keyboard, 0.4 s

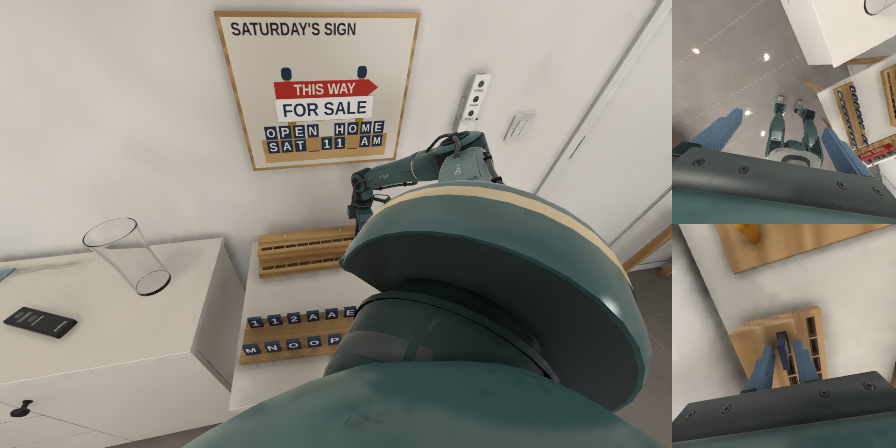R 85 551 611, 1 100 0, 17 0 -99, 27. L -387 108 -36, 0 100 0, 53 0 85, 110. Base. Head -58 40. Camera 649, 0 64 77, 100 0 0

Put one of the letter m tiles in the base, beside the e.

R> a3 r24 s4
